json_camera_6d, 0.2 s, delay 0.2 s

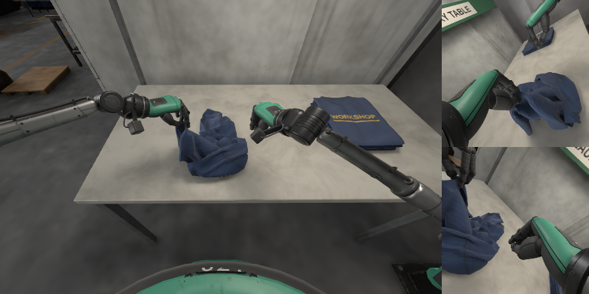R 111 -63 566, -11 36 93, -32 -90 31, 0, tips 13 44 122, 23 51 126, 3 51 126, -12 51 122, -27 53 109. L -121 -73 576, 29 45 84, -77 63 -8, 0, tips 15 -41 125, 22 -54 126, 5 -51 127, -12 -47 122, -28 -49 109. Base. Head 0 48. Camera 595, 0 -64 -77
{"right": {"position": [0.111, -0.063, 0.566], "rotation": [-0.940, 0.265, -0.214, -0.322, -0.896, 0.306], "gripper": 0.000, "thumb": [0.013, 0.044, 0.122], "index": [0.023, 0.051, 0.126], "middle": [0.003, 0.051, 0.126], "ring": [-0.012, 0.051, 0.122], "little": [-0.027, 0.053, 0.109]}, "left": {"position": [-0.121, -0.073, 0.576], "rotation": [0.570, 0.626, -0.532, -0.770, 0.634, -0.079], "gripper": 0.000, "thumb": [0.015, -0.041, 0.125], "index": [0.022, -0.054, 0.126], "middle": [0.005, -0.051, 0.127], "ring": [-0.012, -0.047, 0.122], "little": [-0.028, -0.049, 0.109]}, "base": [0.000, 0.000, 0.000], "head": [0.001, 0.839]}

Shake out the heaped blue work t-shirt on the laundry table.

{"right": {"position": [0.076, -0.047, 0.583], "rotation": [-0.909, 0.329, -0.256, -0.410, -0.816, 0.407], "gripper": 0.037, "thumb": [0.014, 0.016, 0.124], "index": [0.025, 0.079, 0.128], "middle": [0.003, 0.076, 0.127], "ring": [-0.012, 0.078, 0.123], "little": [-0.028, 0.076, 0.110]}, "left": {"position": [-0.121, -0.073, 0.576], "rotation": [0.570, 0.626, -0.532, -0.769, 0.634, -0.079], "gripper": 0.001, "thumb": [0.020, -0.080, 0.103], "index": [0.019, -0.031, 0.115], "middle": [0.005, -0.036, 0.119], "ring": [-0.012, -0.048, 0.122], "little": [-0.028, -0.050, 0.109]}, "base": [0.000, 0.000, 0.000], "head": [0.001, 0.838]}
